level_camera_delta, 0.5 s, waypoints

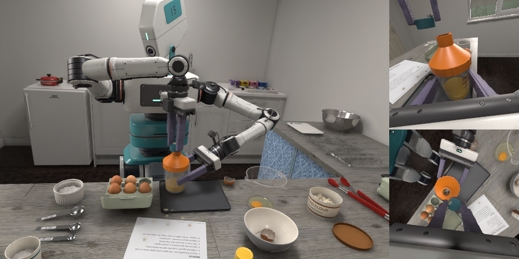R -38 331 762, 1 100 0, 64 0 -77, 38. L -35 476 807, -83 34 -45, -48 0 88, 80. Base. Camera 537, 3 34 94, 100 -8 0

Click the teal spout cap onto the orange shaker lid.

R501500510501500500481 L501499499500500500485 B500500500
